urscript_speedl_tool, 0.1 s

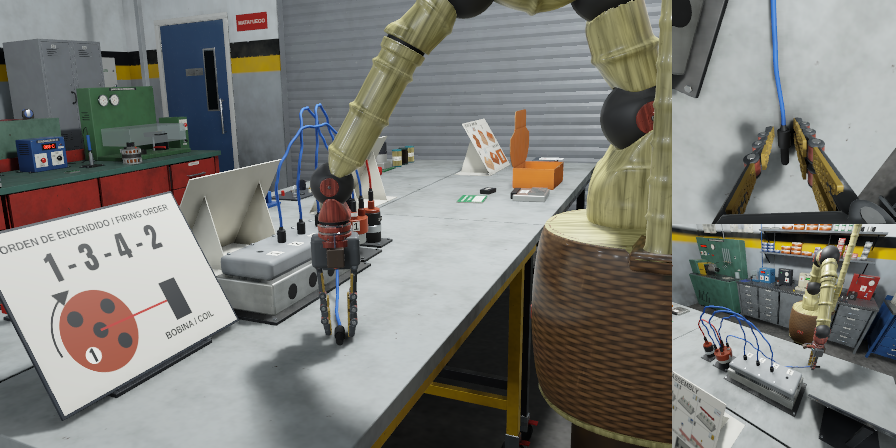R -12 455 1127, 1 100 0, 100 -1 -1, 32. Base. Camera 480, -1 22 98, 100 4 0

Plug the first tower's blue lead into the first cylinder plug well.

speedl(in_tool([0.000, 0.004, 0.015, 0.00, 0.00, 0.00]), a=5)
rq_move(187)
set_base([0.000, 0.000, 0.00])
